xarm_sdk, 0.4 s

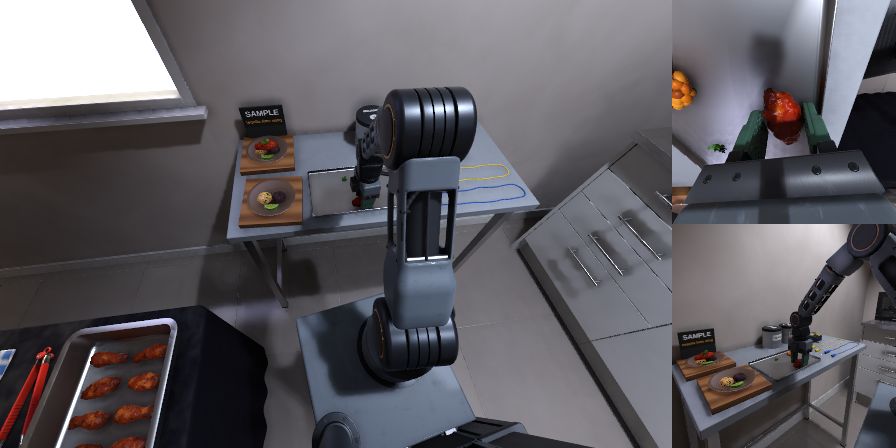R 483 -89 21, 0 0 -100, -100 5 0, 46. Base. Camera 8 146 645, 54 -16 -83, -28 -96 0
arm.set_servo_cartesian([483.4, -89.3, 20.5, -180.0, -0.2, -93.1])
arm.set_gripper_position(412)
base.move(0.0, 0.0, 0.0)

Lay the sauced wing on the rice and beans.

arm.set_servo_cartesian([483.4, -89.2, 22.4, -180.0, -0.2, -93.1])
arm.set_gripper_position(358)
